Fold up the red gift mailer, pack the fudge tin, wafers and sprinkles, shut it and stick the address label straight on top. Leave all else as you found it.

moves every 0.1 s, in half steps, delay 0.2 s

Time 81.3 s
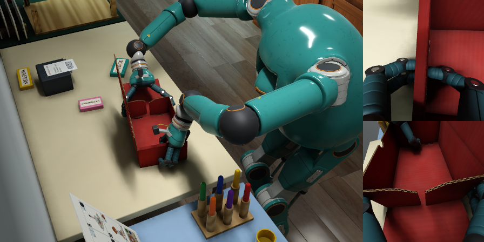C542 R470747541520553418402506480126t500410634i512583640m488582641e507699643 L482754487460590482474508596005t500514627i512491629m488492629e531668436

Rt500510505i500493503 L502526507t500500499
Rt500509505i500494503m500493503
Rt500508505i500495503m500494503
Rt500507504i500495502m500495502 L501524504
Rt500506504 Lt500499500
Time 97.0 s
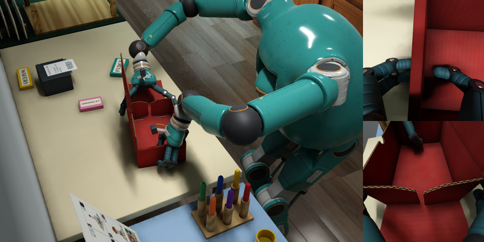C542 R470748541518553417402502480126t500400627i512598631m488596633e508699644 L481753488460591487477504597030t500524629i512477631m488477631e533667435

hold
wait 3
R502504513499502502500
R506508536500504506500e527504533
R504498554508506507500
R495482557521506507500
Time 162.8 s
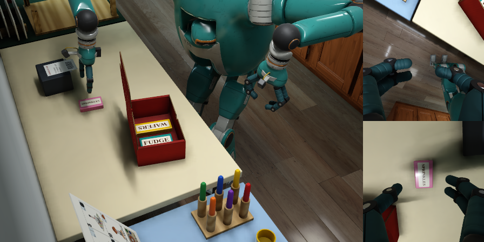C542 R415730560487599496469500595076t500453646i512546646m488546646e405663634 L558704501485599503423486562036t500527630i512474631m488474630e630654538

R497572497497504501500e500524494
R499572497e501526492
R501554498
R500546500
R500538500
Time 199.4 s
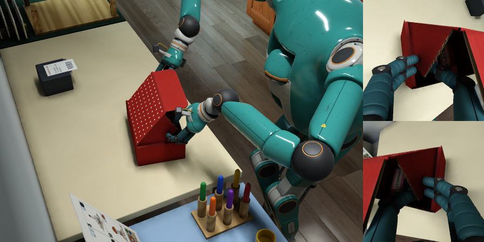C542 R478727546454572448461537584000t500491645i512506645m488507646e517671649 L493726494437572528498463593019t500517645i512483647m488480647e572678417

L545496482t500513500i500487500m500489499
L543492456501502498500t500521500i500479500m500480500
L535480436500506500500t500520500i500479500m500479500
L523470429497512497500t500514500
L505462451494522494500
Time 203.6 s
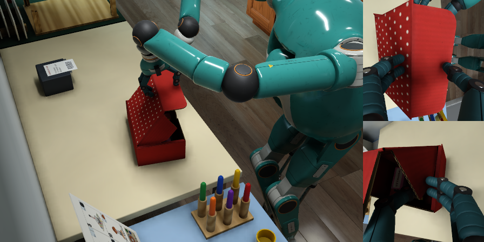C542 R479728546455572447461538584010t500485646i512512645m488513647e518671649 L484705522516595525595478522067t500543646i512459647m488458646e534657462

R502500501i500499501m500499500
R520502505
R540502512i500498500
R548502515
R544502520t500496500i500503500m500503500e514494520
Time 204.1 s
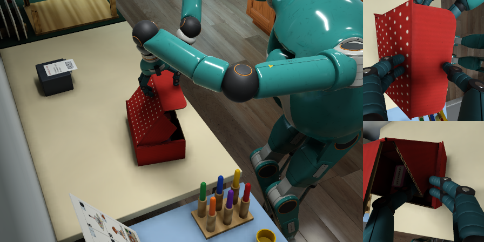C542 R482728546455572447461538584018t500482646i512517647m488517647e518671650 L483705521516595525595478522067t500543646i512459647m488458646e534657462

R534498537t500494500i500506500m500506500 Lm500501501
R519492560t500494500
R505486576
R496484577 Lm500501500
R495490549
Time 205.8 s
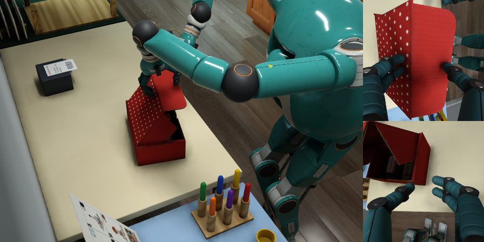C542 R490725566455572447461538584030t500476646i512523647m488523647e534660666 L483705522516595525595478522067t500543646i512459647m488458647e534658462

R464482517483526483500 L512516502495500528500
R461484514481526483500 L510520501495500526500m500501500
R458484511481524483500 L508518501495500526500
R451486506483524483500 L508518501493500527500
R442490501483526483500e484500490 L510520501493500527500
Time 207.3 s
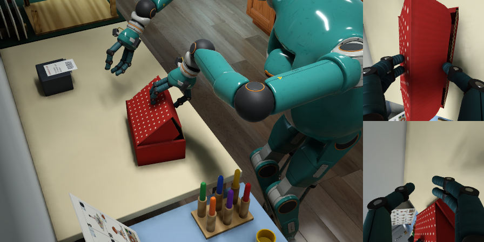C542 R436719562451567444545575549030t500476646i512523647m488523647e518668650 L485721522451587510586546520067t500543645i512459647m488458647e540660447

R445502487490516492500 L491510497
R480502497497506497500
hold
hold
L494508498502500488500
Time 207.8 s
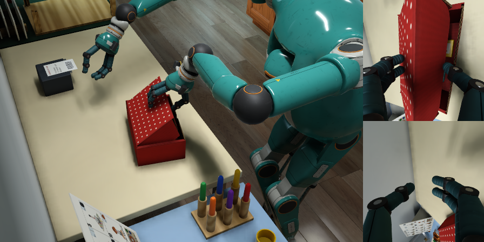C542 R421719558449566445558574535030t500476646i512523647m488523647e510673636 L483723522450586510586548520067t500543645i512459647m488458647e540662447

R500500500 L491514497503500478500
L491516497503498478500t500499500
L494516498503498480500
L498520499500498477500t500495500i500503500m500504500
L500520500497498473500t500493500i500505500m500506500
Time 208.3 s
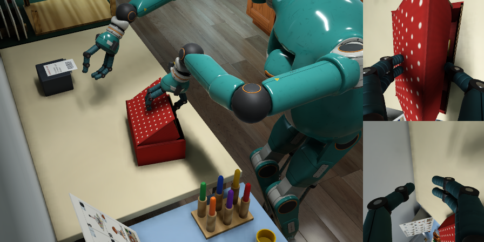C542 R421719558449566445558574535030t500476646i512523647m488523647e510672636 L482725521461592511591536522071t500545646i512458647m488456646e539662449

L500518500495498471500m500505500
L502516501496496469500i500502500
L502518501497498465500i500502500
L500520500499500461500
L498522499501498460500t500493499i500503500m500506501
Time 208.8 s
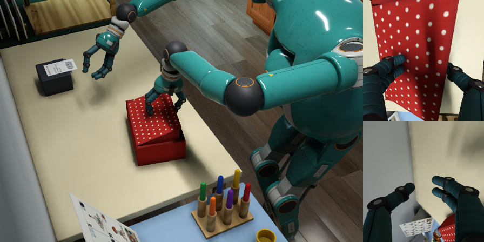C542 R421719559449566445558574535030t500476646i512523647m488523647e510672636 L483728522484598507596514523068t500544646i512461646m488457646e536663456

L498518499503498461500t500490499i500504500
L499494497504500472500
L502464501t500503500i500496500m500500501
L501448503m500497500
L499450502
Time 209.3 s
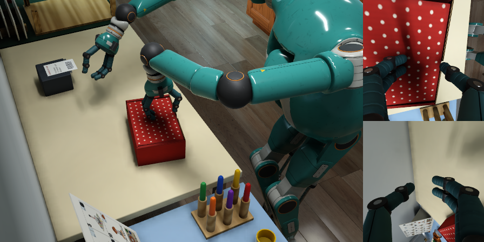C542 R421720558449566445558574535030t500476646i512523647m488523647e510673636 L483729522511599508597487523057t500537645i512464646m488462647e532666467

L498470499
hold
hold
hold
hold
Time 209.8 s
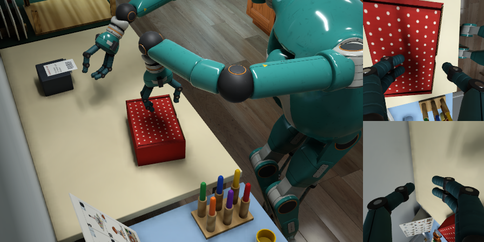C542 R421719558449566445558574535030t500476646i512523647m488523647e510672636 L484721522512599508596487523066t500542645i512459646m488458647e532661467

hold
B501498499
B503493497
B505486493
B508479490
B511474488
B512470486
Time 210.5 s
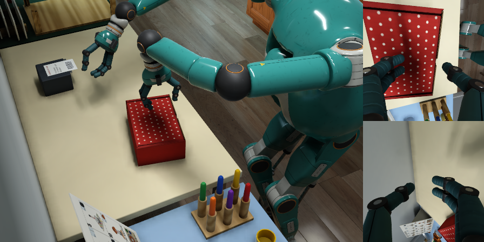C542 R419719563448566445558574534030t500476646i512523647m488523647e509672640 L482721525512599508597487522066t500542645i512459646m488458647e529661470

B513468484
B513468484
B512469485
B510472487
B509477489
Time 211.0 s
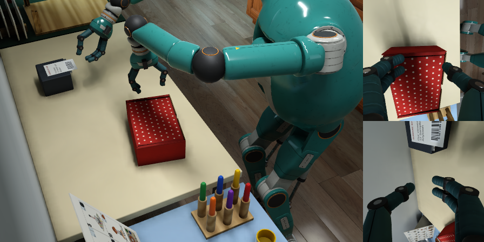C542 R411719585446566448559574531030t500476646i512523647m488523647e504672660 L472721545512599507598487517066t500542645i512459646m488458647e515661489

B507484492
B504491496
L501500496
hold
hold
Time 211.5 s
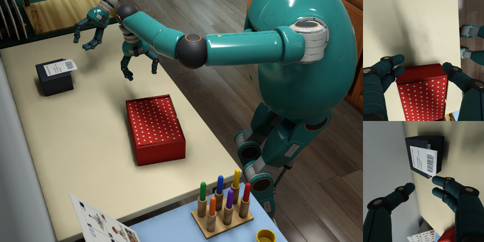C542 R405720606443566450561574529030t500476646i512523647m488523647e502672674 L464721563513599507598487513066t500542645i512459646m488458647e506661503

hold
hold
hold
hold
R497528501 L502496477498484499500t500497500i500503500m500503500
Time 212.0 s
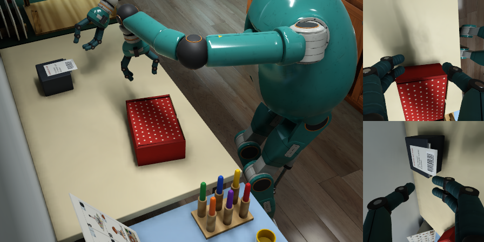C542 R405719605443566450561574529030t500476646i512523647m488523647e502672673 L464721562513599507598487513066t500542645i512459646m488458647e507662503

R495558502499500502500 L503494455497470501500t500489500i500511500m500511500
R487566495498500506500 L504496446497464501500t500488500i500512500m500512500
R480556491497500508500 L505494444496464501500t500497500i500502500m500503500
R474544489495500507500 L504492446496464501500t500492499i500506499m500506499
R472534488495500507500 L504494446496464501500t500497500i500503500m500504500
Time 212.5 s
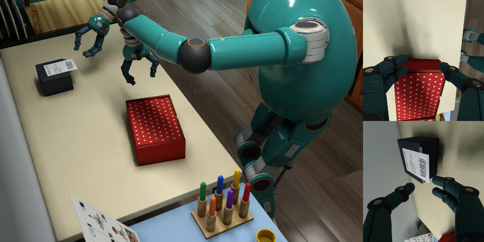C542 R404729605442564450559575528030t500476646i512523647m488523647e502678671 L464720555511599508594488531051t500534645i512467646m488466647e508660495

R474526489 L504494446496464501500t500491498i500507499m500507499
R476516490 L503494448497464501500t500481494i500516496m500516496
R476512490 L501492448497464501500t500496500i500503500m500503500
R480512491 L503494450496468499500t500506502i500497501m500497501
R489508494 L502496469498480499500
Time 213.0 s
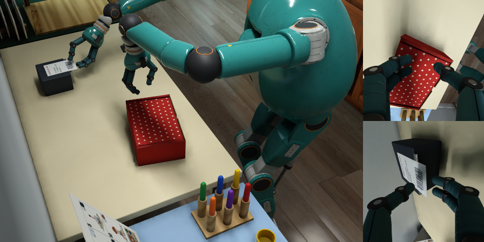C542 R397738602440561448556579527030t500476646i512523647m488523647e499687662 L465718540507600507578490562031t500523643i512475645m488475645e513658481

R496502499
hold
hold
hold
hold
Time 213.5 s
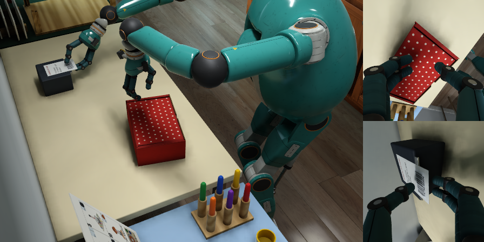C542 R394739600440561448556579527030t500476646i512523647m488523647e498688657 L466717533506600507567491574039t500528645i512473646m488473646e516657476

hold
hold
L501500498
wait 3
Rt500506500i500494500m500495500
hold
Rt500506500i500494500m500495500
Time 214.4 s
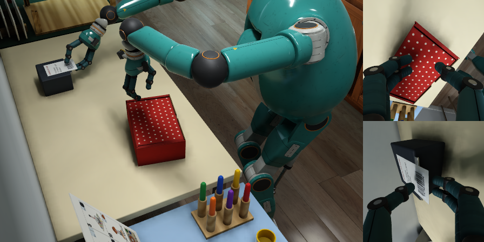C542 R394739600440561448556579527030t500476646i512523647m488523647e498688657 L466717533506600507567491573039t500529645i512473646m488472646e516657476

Rt500506500i500494500m500495500
Rt500506500i500494500m500495500
Rt500506500i500494500m500495500
Rt500506500i500494500m500495500
Rt500506500i500494500m500495500
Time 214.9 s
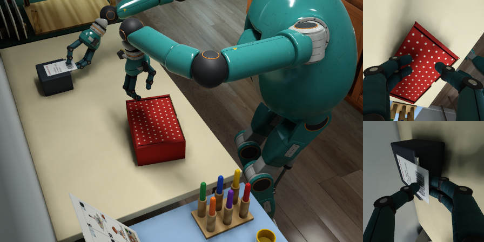C542 R394739601440561448556579527012t500486646i512514647m488515647e498688657 L466717533506600507567491573039t500529645i512473646m488472646e516657476

Rt500506500i500494500m500495500
Rt500501500i500494500m500495500
Rt500500499m500494499
Ri500499499m500493499
Rt500511496i500494497m500494498
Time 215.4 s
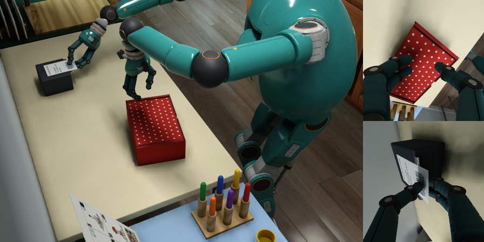C542 R394739601440561448556579527002t500490647i512507648m488511647e498688657 L466717533506600507567491573039t500529645i512473646m488472646e516657476

Rt500519491i500489494m500490495
Rt500525487i500484492m500485492
hold
R502500501500500500500t500521488i500484492 L501498490498490499500
R504492501 L503496467498476499500
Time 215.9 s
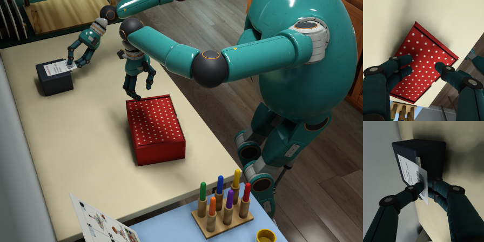C542 R394739600440560448556579526000t500493645i512504646m488508646e498688657 L466717533506600507567491573039t500529645i512473646m488472646e516657476

R508482503 L503492450497468501500
R511474504m500487494 L505492444496464501500
R513464507 L506492447496462501500
R513458507 L503494448496464501500
R513448505501500496500 L502494446496464501500
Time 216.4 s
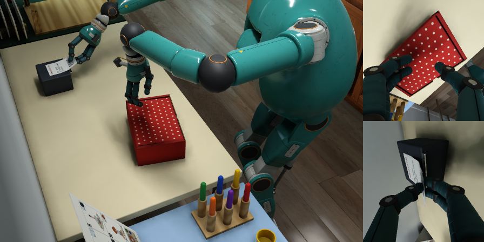C542 R395734601439560448555579526000t500493645i512504646m488506645e498686660 L467716522504600506546493588039t500529645i512473646m488472646e520656470

R511438504505498491500 L503492448496464501500
R516432497507498487500 L504492446497464501500
R526432486508500484500 L503494448497466501500
R541448468508502484500 L503494448496464501500e522486478
R559468446504504489500 L504494446496464501500e522484480
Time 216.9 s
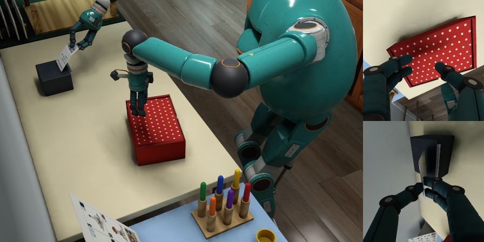C542 R399718602444566450561574529000t500493645i512504646m488506645e498675666 L468714507501600504513496599039t500529645i512473646m488472646e527654462

R572488434503506492500 L504492446496464501500
R575494431501506496500 L503492448496464501500
R576496429499504496500i500484492m500489495 L501494460497472501500
R572496432499504496500 L500498481
R571496431501506496500
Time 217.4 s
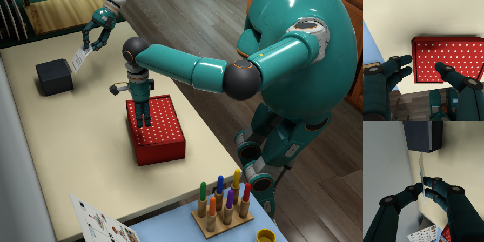C542 R417712586447572455567568529000t500493645i512504646m488506645e498665668 L469712493500600500479500598039t500529645i512473646m488472646e533651456

R569498431501506496500 L500500500
R565498429499504496500e487494466
R562498431499504496500e484494461
R561498434501504496500
R559500434501504496500
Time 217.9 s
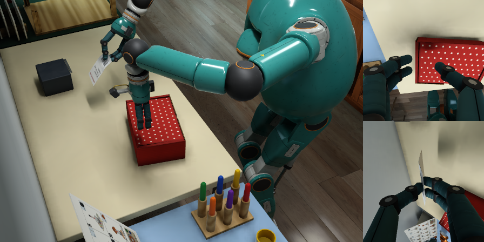C542 R436710567447574458571566526000t500493645i512504646m488506645e496663662 L469712491500600500477500597039t500529645i512473646m488472646e534650455

R555496432501504498500
R555500434501504498500
R554502436501504496500
R555500434501504496500e490496431
R553500432501506496500e493492428
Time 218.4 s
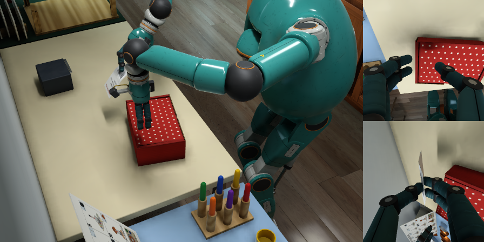C542 R452710549447575461573564524000t500493645i512504646m488506645e492664648 L469712491500600500477500597039t500529645i512473646m488472646e534651455

R553500434
R552500436501504498500
R552502436501506496500
R555500434
R555500434501504498500
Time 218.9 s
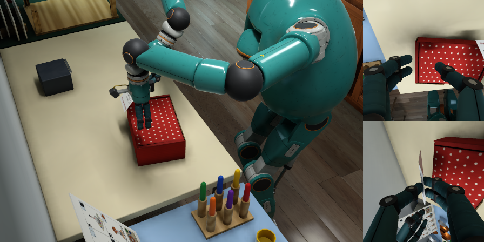C542 R467710530447577464576562521000t500493645i512504646m488506645e490663628 L469712491500600500477500597039t500529645i512473646m488472646e534650455

R541500449501504498500
R519498477
hold
R499500502
hold
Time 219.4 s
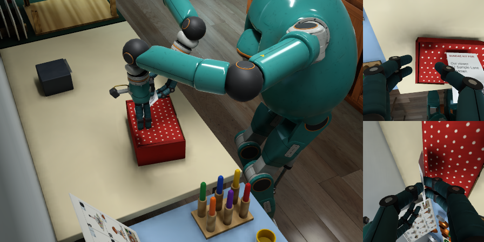C542 R477710518448578466578560519000t500493645i512504646m488506645e493663612 L469712491500600500477500597039t500529645i512473646m488472646e534650455

R498510499 L496502511
R496524501500502500500 L490508535
R499532502 L485512554
R509532503500502500500i500483491m500490496 L486510559
R520530505e501510498 L487510557
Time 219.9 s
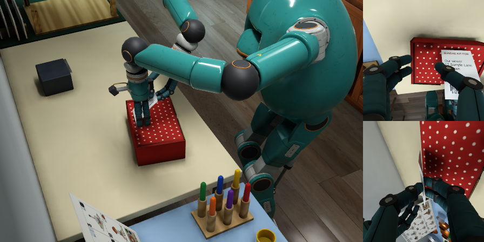C542 R477712518447578466578560518000t500493645i512504646m488506645e493665612 L468713495500600501477499597039t500529645i512473646m488472646e532651457

R523530506 L487512555
R520528505 L489518549
R520530505 L492522542
R520532505 L498530531
R518532504 L504534518
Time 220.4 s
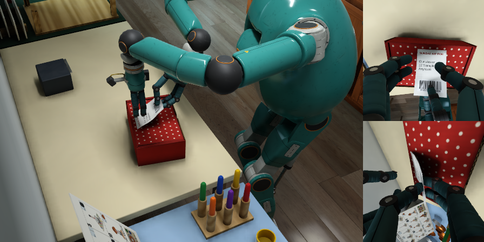C542 R482722520447578467578560518000t500493645i512504646m488507646e493669611 L464717511500600500477500597039t500529645i512473646m488472646e524654465

R514530503 L508536507
R508528501 L509536503
R504522501 L506534502
R502510501 L504526501
L502520501
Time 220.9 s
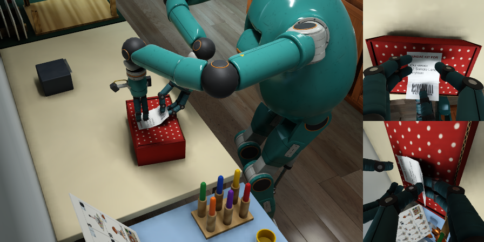C542 R486730520447578467578560518000t500493645i512504646m488507646e494675611 L465726515500600500477500597039t500529645i512473646m488472646e522658467

R500500500 L503520499
L503520499
L502520501
R497498501t500511495i500491496m500494498 L500516500
R494496500t500500501i500499500m500500501
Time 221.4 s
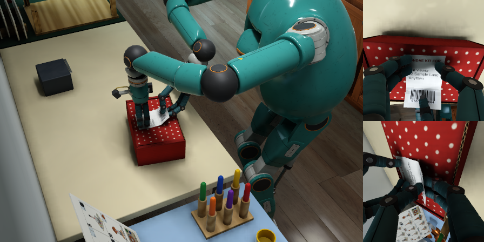C542 R486731521447578467578560518000t500493645i512504646m488507646e494675611 L465732515500600501477499597039t500529645i512472646m488472646e522661467

R490494499t500498500i500501500m500502500 Li500500501
R488494498t500497500i500503500m500503500 L501512498499500497500
R496494499t500497499i500504499m500504499 Lt500502501
R509494503t500493499i500510499m500508500
R520496505t500490500i500516500m500511501
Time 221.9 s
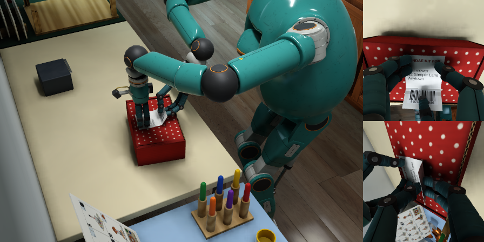C542 R484730520447578467578560518000t500490646i512506647m488509646e494675611 L465732515499600500477500597039t500528645i512472646m488472646e522662467

R521498505t500491500i500516500m500510500 Li500500501
R524494510i500508500m500505500
R522486522i500501500 Lt500503501i500500501
R517478536e491480525 Li500500502
R509470548503498499500 Lt500503501
